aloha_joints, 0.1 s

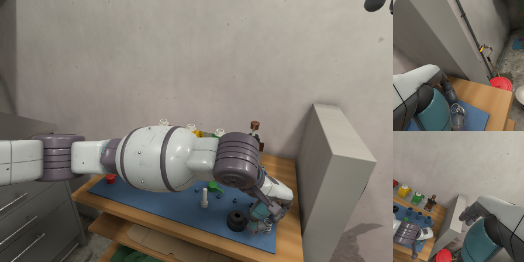R joints 131 70 -53 122 -88 108 -130, 521 -330 509, 0 0 -100, 100 0 0, 119, tips 21 -14 152, 30 130 154, 6 130 155. L joints 90 7 -76 96 36 -79 52, 675 -267 25, -1 0 -100, -86 51 1, 17, tips 24 -32 133, 25 -84 136, 9 -55 92. Torso joints 452. Camera 255 -270 472, 80 40 -44, 46 -89 2
[1.565, 0.126, -1.322, 1.679, 0.629, -1.381, 0.901, 0.14, 0.024, -0.032, 0.133, 0.025, -0.084, 0.136, 0.009, -0.055, 0.092, 2.279, 1.218, -0.917, 2.129, -1.532, 1.880, -2.267, 1.00, 0.021, -0.014, 0.152, 0.030, 0.130, 0.154, 0.006, 0.130, 0.155, 0.452]

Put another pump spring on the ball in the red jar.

[1.565, 0.126, -1.322, 1.679, 0.629, -1.380, 0.901, 0.08, 0.024, -0.037, 0.133, 0.026, -0.078, 0.136, 0.009, -0.055, 0.092, 2.279, 1.218, -0.917, 2.129, -1.533, 1.880, -2.266, 1.00, 0.021, -0.014, 0.152, 0.030, 0.130, 0.154, 0.006, 0.130, 0.155, 0.452]
